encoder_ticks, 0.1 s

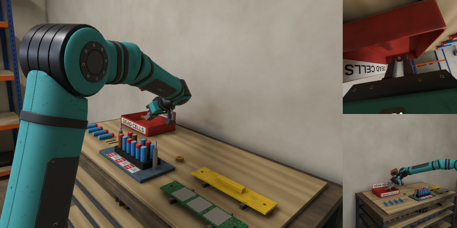R joints 13 13 96 55 59 -90, 860 -29 71, 48 61 -63, -79 62 0, 16. Base. Camera -169 -297 377, 95 16 -26, 18 -98 5
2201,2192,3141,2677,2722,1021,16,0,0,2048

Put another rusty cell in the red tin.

2202,2204,3171,2710,2697,974,8,0,0,2048
